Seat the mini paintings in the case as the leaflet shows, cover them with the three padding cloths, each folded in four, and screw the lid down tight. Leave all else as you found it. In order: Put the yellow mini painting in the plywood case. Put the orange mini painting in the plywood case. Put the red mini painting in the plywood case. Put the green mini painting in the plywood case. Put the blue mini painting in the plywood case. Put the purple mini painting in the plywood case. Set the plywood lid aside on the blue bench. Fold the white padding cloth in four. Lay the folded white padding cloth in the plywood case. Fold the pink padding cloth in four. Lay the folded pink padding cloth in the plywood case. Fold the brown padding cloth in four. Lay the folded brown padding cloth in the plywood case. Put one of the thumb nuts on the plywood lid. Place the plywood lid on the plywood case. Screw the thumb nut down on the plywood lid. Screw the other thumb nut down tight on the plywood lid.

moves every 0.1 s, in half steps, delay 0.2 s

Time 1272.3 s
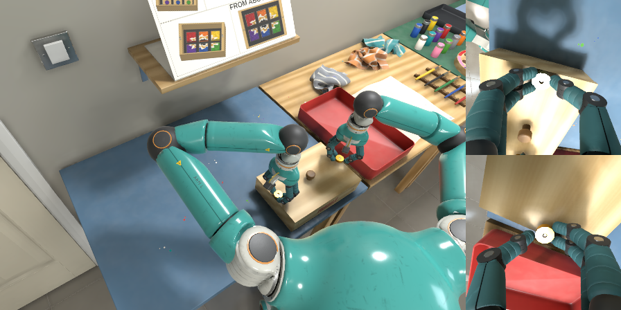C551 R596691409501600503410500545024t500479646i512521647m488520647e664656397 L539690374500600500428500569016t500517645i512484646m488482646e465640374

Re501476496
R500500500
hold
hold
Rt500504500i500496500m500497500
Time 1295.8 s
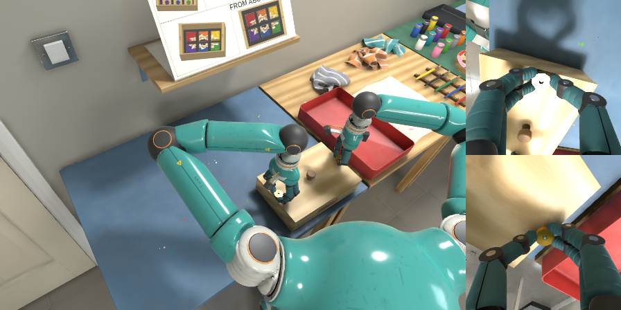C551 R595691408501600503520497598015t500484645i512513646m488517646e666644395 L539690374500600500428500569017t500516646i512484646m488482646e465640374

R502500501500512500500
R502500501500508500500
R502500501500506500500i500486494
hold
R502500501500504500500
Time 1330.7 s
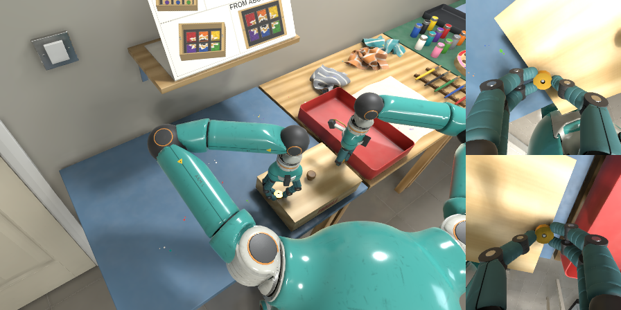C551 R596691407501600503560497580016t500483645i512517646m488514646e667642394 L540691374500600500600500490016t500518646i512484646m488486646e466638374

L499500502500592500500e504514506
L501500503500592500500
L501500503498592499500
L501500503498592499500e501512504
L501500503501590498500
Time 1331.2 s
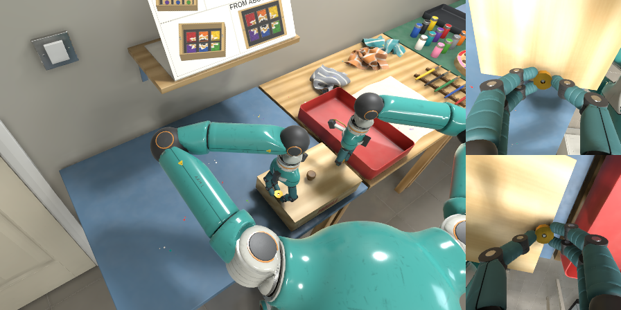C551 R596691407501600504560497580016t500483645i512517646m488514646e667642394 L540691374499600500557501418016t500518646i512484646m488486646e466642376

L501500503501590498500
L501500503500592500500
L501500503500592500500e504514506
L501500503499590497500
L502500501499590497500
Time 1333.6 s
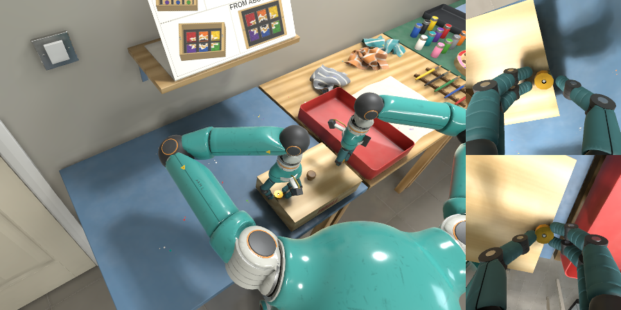C551 R596691407501600503560497580016t500483645i512517646m488514646e667642394 L540691374499600500404499472033t500526646i512476646m488476646e469653379

L499500502500492500500
Ri500479490 L499500502500458500500
L501500503500422500500
L500500500500406500500e492480493
L500500500500402500500
L500500500500402500500
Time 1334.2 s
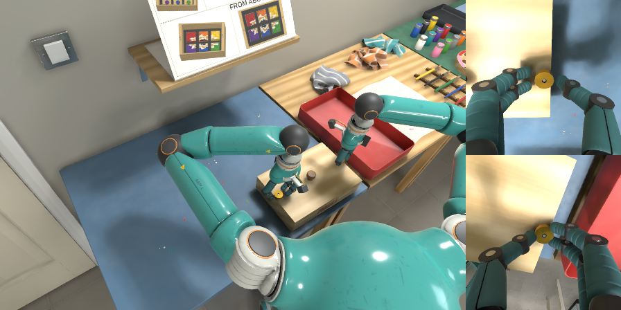C551 R596691407501600503560497580016t500483645i512517646m488514646e667642394 L540691374499600500417500444033t500526646i512476646m488476646e468652379

L500500500500402500500e494476494
R500506500 L500500500500402500500
L500500500500404500500
R500508500 L499500502499404502500e494480494
L499500502500402500500
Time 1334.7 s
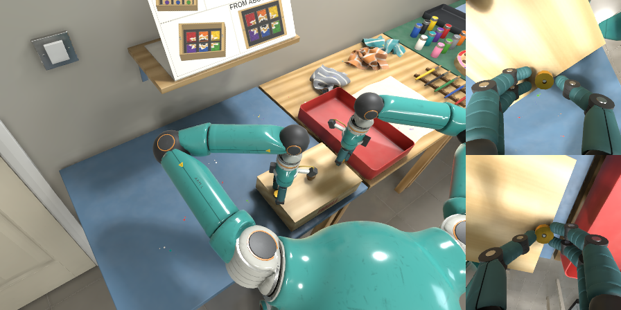C551 R596691407501600503560497580016t500483645i512517646m488514646e667642394 L540691374500600500496500400033t500526646i512476646m488476646e467646377

L500500500500402500500
L500500500500402500500
L499500502499402502500e496478492
L500502500499402502500
L500500500502402501500
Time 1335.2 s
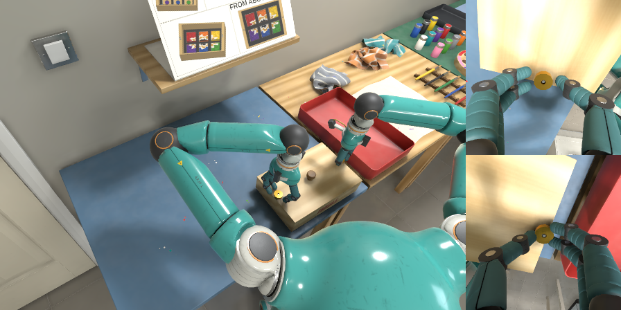C551 R596691407501600503560497580016t500483645i512517646m488514646e667642394 L540691374500600500578500437033t500526646i512476646m488476646e466642375

L500500500502404501500
L501500503500404500500e500482494
L499500502500402500500
L500500500500402500500
L500500500499402502500e500480494
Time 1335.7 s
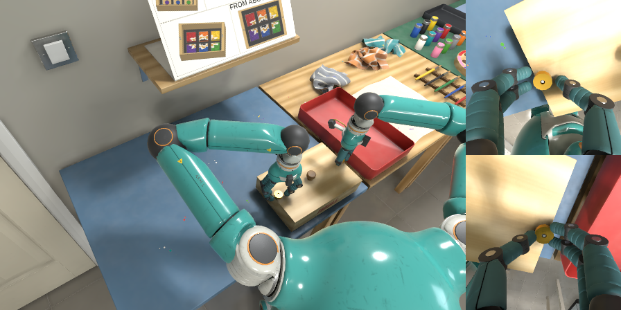C551 R596691407501600503560497580016t500483645i512517646m488514646e667642394 L540691374500600500597500525033t500526646i512476646m488476646e466637373

L499500502499402502500
L500500500500402500500
L500500500500402500500
L499500502500402500500
L499500502500402500500e503480491
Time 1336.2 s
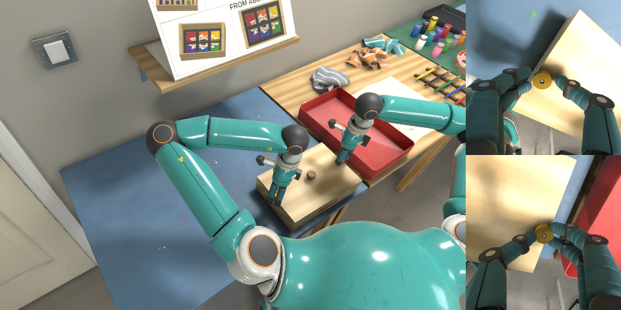C551 R596691407501600503560497580016t500483645i512517646m488514646e667642394 L540691374500600500537500593033t500526646i512476646m488476646e465632372

L500500500499402502500
L500500500499402502500
L500500500500410500500
L499500502502444501500
hold
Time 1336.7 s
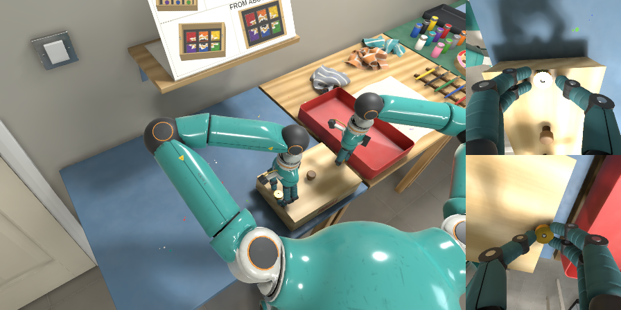C551 R596691407501600503560497580016t500483645i512517646m488514646e667642394 L540691374500600500447500585033t500526646i512476646m488476646e466628370

hold
hold
Lt500494500i500505500m500505500
hold
Lt500494500
Lt500494500i500505500m500505500
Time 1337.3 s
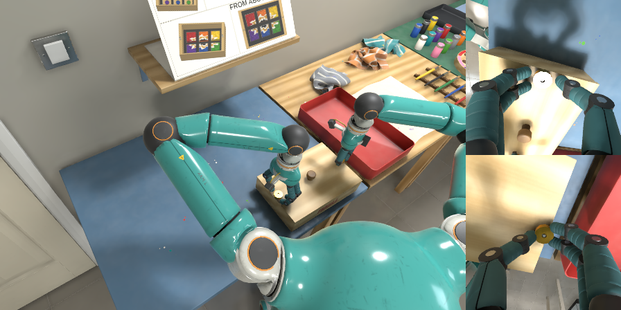C551 R596691407501600503560497580016t500483645i512517646m488514646e667642394 L540691374500600500428499569031t500525646i512476646m488476646e466627370

Lt500494500i500505500m500505500
Lt500500499
Li500499500m500505500
Lt500494498i500503499m500502499
Lt500488497i500506498m500504498
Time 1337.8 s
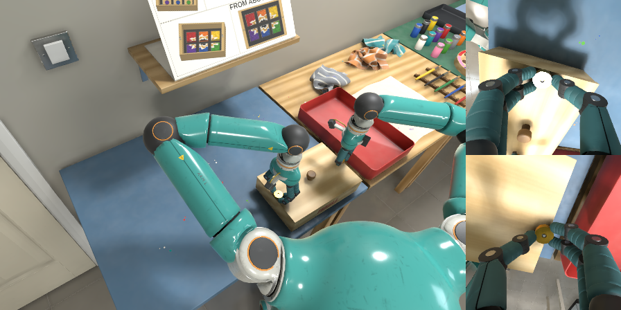C551 R596691407501600503560497580016t500483645i512517646m488514646e667642394 L540691374500600500428499569020t500520646i512482647m488483647e466627370

hold
hold
Li500507497m500505498
Lt500489496i500508497m500506498
Lt500488495i500509497m500507498
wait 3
L503502499498506499500
L503502499498538499500
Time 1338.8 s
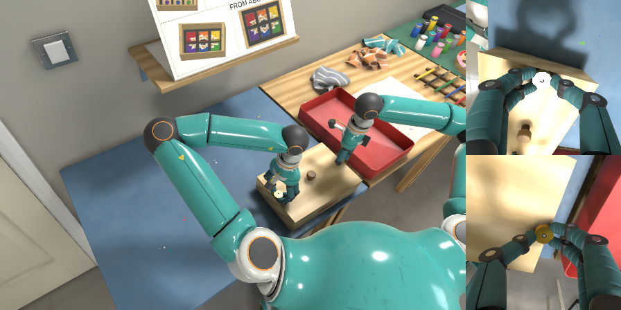C551 R596691407501600503560497580016t500483645i512517646m488514646e667642394 L540691374500600500428499569017t500517646i512483646m488484646e466627370

L501500498500574500500e501508504
L500500500500590500500
L500502500498592499500
L500500500498592499500e499508504
L500500500500592500500
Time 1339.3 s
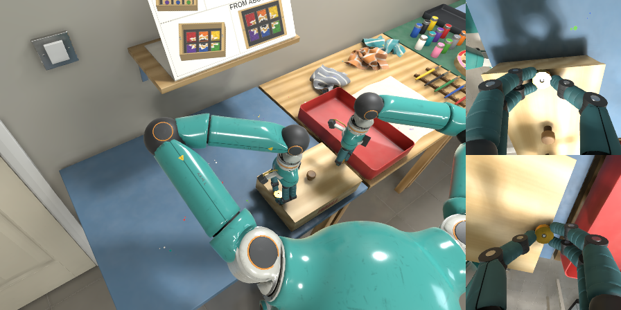C551 R596691407501600503560497580016t500483645i512517646m488514646e667642394 L540691374500600500466500594016t500517646i512483646m488484646e466629371

L498500499501592498500
L498500499501592498500
L497500501500590500500
L497500501500590500500e501512504
L497500501500592500500
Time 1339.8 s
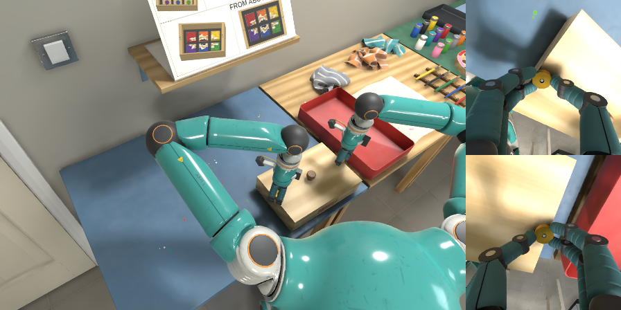C551 R596691407501600503560497580016t500483645i512517646m488514646e667642394 L540691374500600500551500586016t500517645i512483646m488484646e465633372

L497500501500592500500
L497500501500590500500e499512504
L499500504500590500500
L499500504500592500500
L499500504501592498500e501512503
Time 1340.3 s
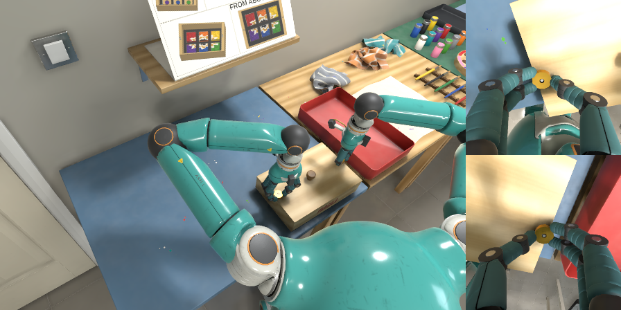C551 R596691407501600503560497580016t500483645i512517646m488514646e667642394 L540691374500600500599500517016t500517645i512483646m488484646e466637374

L499500504501590498500
L501500504501590498500
L501500504500592500500
L501500504501592498500e505512504
L502500505501590498500
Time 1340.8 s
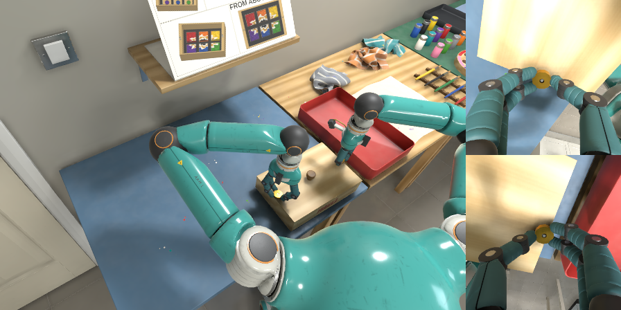C551 R596691407501600503560497580016t500483645i512517646m488514646e667642394 L540691374500600500576500435016t500517645i512483646m488484646e466642375

L502500505501590498500
L502500505501592498500
L505500504501592498500e506514506
L505500504500590500500
L505500504500590500500
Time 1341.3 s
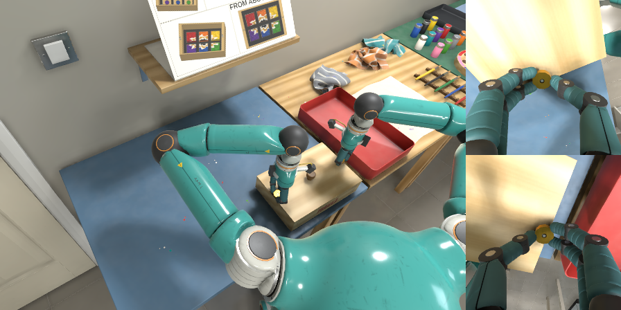C551 R596691407501600503560497580016t500483645i512517646m488514646e667642394 L539691374500600500499500400016t500517645i512483646m488484646e466647377

L505500504499592497500
L506500502499592497500e504516506
L506500502501592498500
L506498502501586498500
L506500502500552500500
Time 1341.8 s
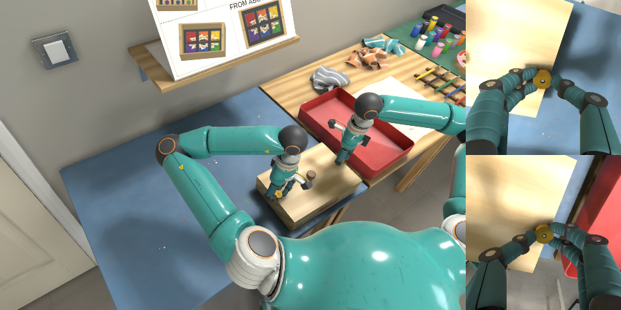C551 R596691407501600503560497580016t500483645i512517646m488514646e667642394 L539691374499600500423499436016t500518646i512484646m488485646e467651378

L504500501500518500500
hold
hold
L500500500500500500500
hold
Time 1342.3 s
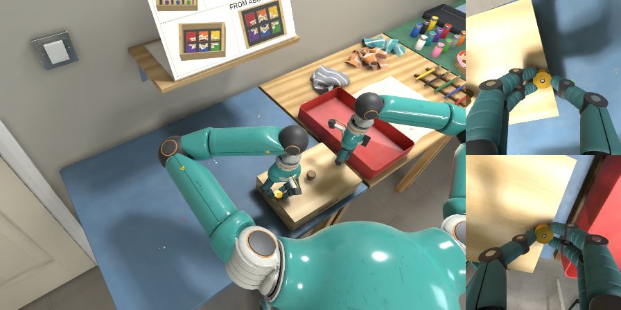C551 R596691407501600503560497580016t500483645i512517646m488514646e667642394 L539691374499600500404499473016t500518646i512484646m488485646e468654379

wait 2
Lt500490497i500507498m500505498
Lt500496499i500503499m500502499
Lt500501500i500499500m500499500
Lt500502500i500498500m500498500
Lt500503500i500497500m500497500
Lt500504500i500496500m500496500
Lt500505499i500494500m500492500
Lm500494500
Li500497500
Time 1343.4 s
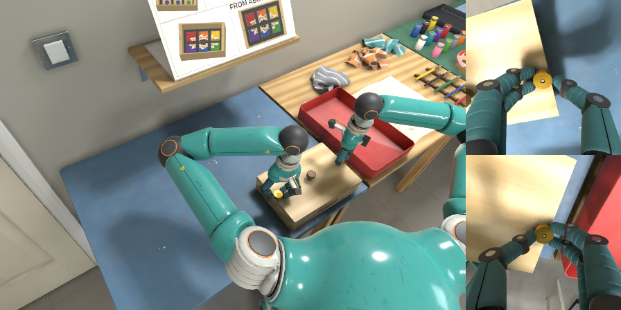C551 R596691407501600503560497580016t500483645i512517646m488514646e667642394 L539691374499600500404499473025t500522646i512479647m488481646e468654379

Lt500501500
hold
L502500501
L504500501500496500500
L504500501500464500500
L502500501500426500500
L499500502500408500500
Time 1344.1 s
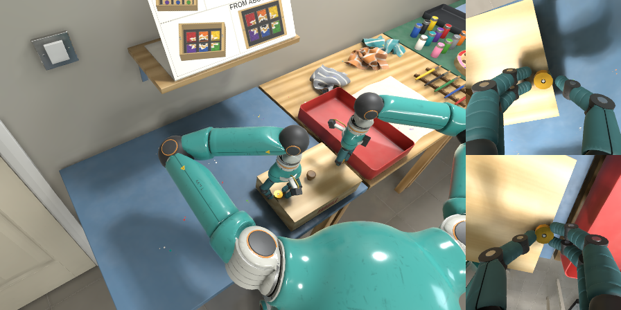C551 R596691407501600503560497580016t500483645i512517646m488514646e667642394 L540691374499600500404499472033t500526645i512476647m488476646e469654379

L499500502500404500500e493476491
L500500500500402500500
L500500500500402500500
L500502500500402500500
Re500502500 L499500502500402500500e495476492
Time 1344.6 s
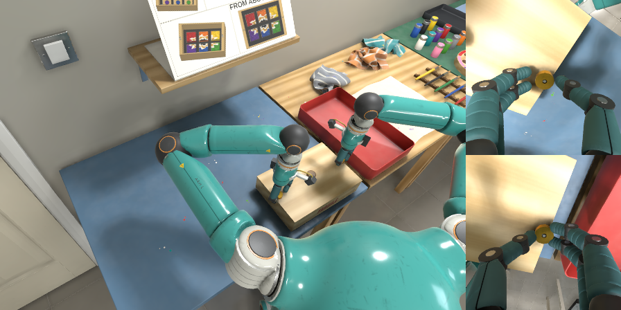C551 R596691407501600503560497580016t500483645i512517646m488514646e667642394 L540691374500600500456500410033t500526645i512476647m488476646e467649378

L500500500500402500500
L500500500499402502500
L499500502499404502500
L499500502502402501500e495480492
L500500500502402501500
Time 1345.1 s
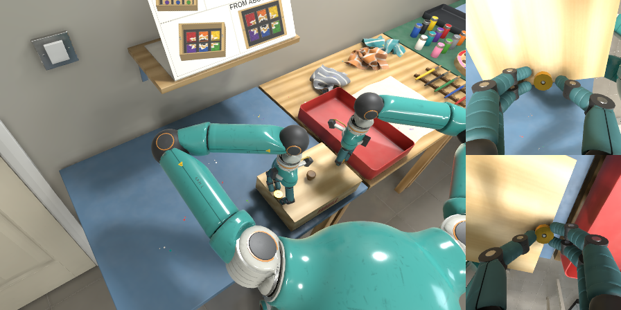C551 R596691407501600503560497580016t500483645i512517646m488514646e667642394 L540691374500600500546500411033t500526645i512476647m488476646e466644376

L500500500500402500500
L499500502500402500500e496482492
L500500500499402502500
L500500500499404502500
L500500500500404500500e499480491
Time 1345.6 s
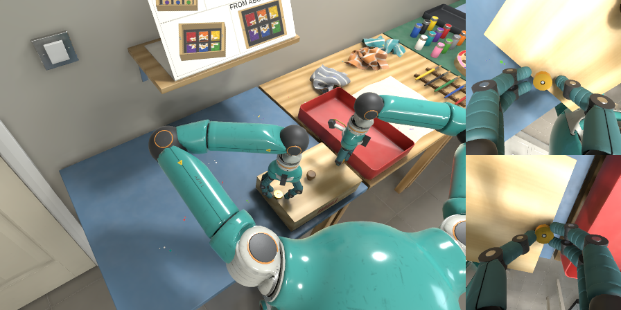C551 R596691407501600503560497580016t500483645i512517646m488514646e667642394 L540691374500600500599500485033t500526645i512476647m488476646e466639374

L500500500500402500500
L500500500500402500500
L499500502502402501500
L499500502501402503500e500480494
L500500500499402502500
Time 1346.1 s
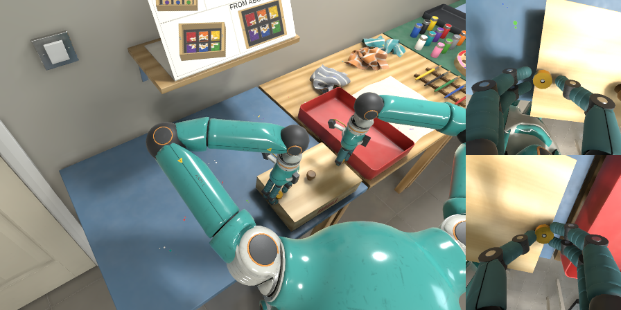C551 R596691407501600503560497580016t500483645i512517646m488514646e667642394 L540691374500600500571500570033t500526645i512476647m488476646e465635373

L500500500500402500500
L501500503500402500500
L501500503500404500500e501480492
L500500500500404500500
L498500499500404500500
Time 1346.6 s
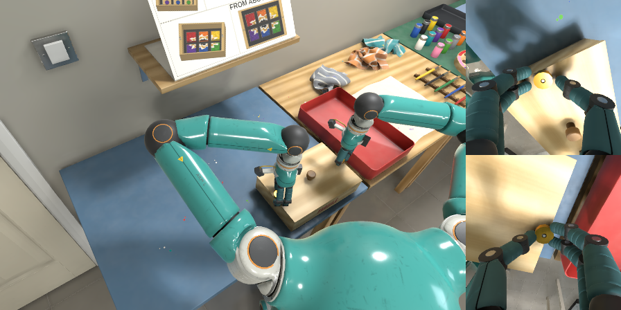C551 R596691407501600503560497580016t500483645i512517646m488514646e667642394 L540691374500600500485500599033t500526645i512476647m488476646e466631371

L500500500499434502500
hold
L499502502500496500500
hold
L500500500t500498500i500502500m500502500
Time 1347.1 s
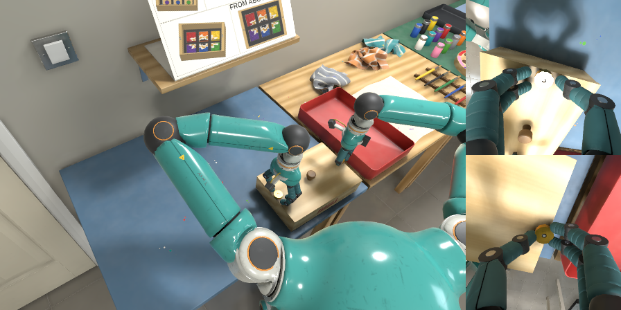C551 R596691407501600503560497580016t500483645i512517646m488514646e667642394 L540691374499600500428500569033t500526645i512476647m488476646e466628370

L500500500t500496500i500505500m500504500
L498500499t500496500m500504500
L496502499t500496500i500505500m500504500
Lt500496500i500505500m500504500
Lt500496500i500505500m500504500
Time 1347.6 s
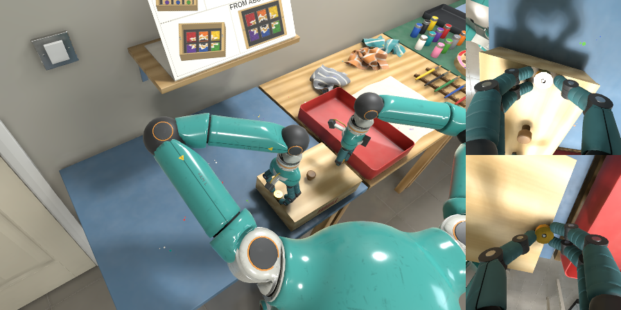C551 R596691407501600503560497580016t500483645i512517646m488514646e667642394 L540691374500600500428500569026t500522645i512479647m488479646e466628370

Lt500501500i500505500m500504500
Li500501500m500504500
Lt500496499i500502499m500501500
L499500502t500486495i500509496m500507497
Lt500478491i500515494m500514494
Lt500478491i500516494m500515494
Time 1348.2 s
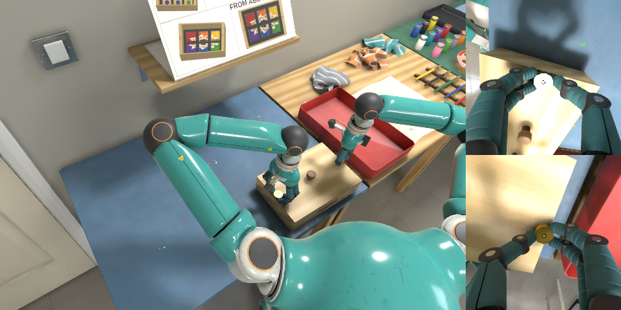C551 R596691407501600503560497580016t500483645i512517646m488514646e667642394 L539691374500600500428500569020t500521645i512484647m488483647e465628369

Li500516494m500515494
Lt500479491
Li500517493m500516493
L502500501500502500500t500478490m500517493
L502500501500514500500i500518493
Ri500480491m500482491 L502498501500528500500t500477489
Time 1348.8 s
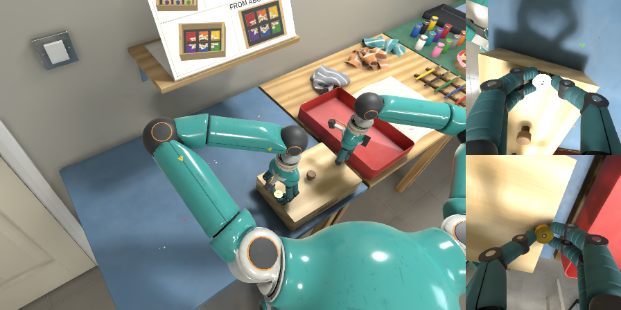C551 R596691407501600503560497580016t500483645i512517646m488514646e667642394 L539691374500600500428500569017t500518645i512485646m488484646e465628369

L501498503500534500500
L501500503500536500500
L502500501500538500500e497500501
L502498501501538498500
L502500501501536498500
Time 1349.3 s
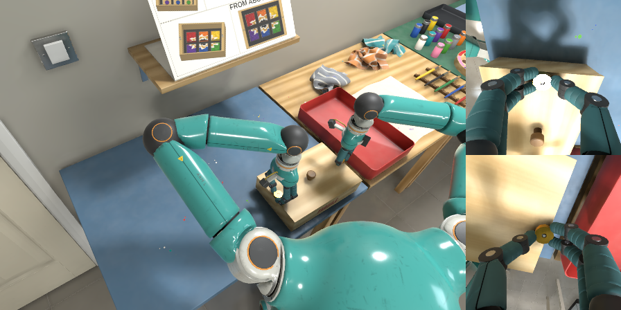C551 R596691407501600503560497580016t500483645i512517646m488514646e667642394 L539691374499600500446500584016t500518645i512485646m488484646e465629370

L502500501500536500500
L502498501500538500500
L502498501500538500500
L502500501500538500500
L502500501500538500500
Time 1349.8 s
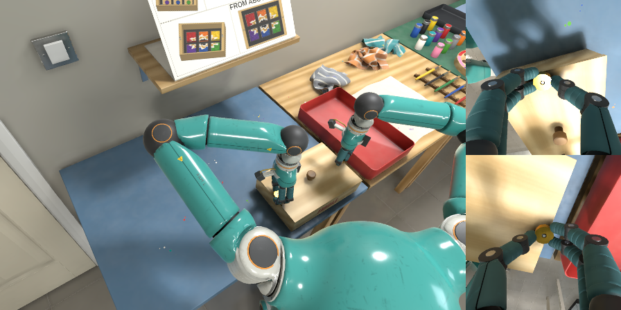C551 R596691407501600503560497580016t500483645i512517646m488514646e667642394 L539691374500600500479500598016t500518645i512485646m488484646e465630371

L502498501500538500500e499502502
L502500501500536500500
L502500501501536498500
L502498501501538498500
L502498501500538500500
